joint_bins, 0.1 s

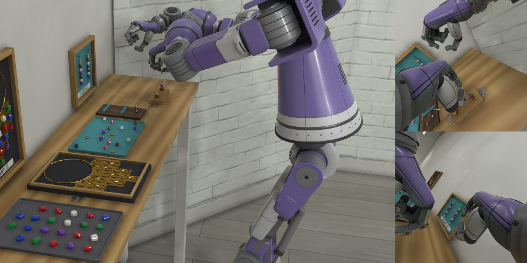R joints 62 27 -27 52 113 -67 -79, 614 -134 155, 26 62 -74, 30 68 67, 8, tips 17 31 106, 18 64 108, 6 43 74, -10 40 66. L joints 72 -2 -74 82 21 -91 74, 493 -129 85, 0 0 -100, -100 -3 0, 0, tips 17 -35 106, 18 -57 108, 7 -43 69, -10 -41 61. Torso joints 519. Base. Camera -265 1495 729, 32 -84 -44, -93 -37 4

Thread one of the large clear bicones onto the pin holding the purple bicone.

128 128 128 128 128 128 128 21 128 128 128 128 128 128 128 128 128 128 128 128 125 128 126 125 125 132 129 0 128 128 128 128 128 128 128 128 128 128 128 128 128 128 128 128
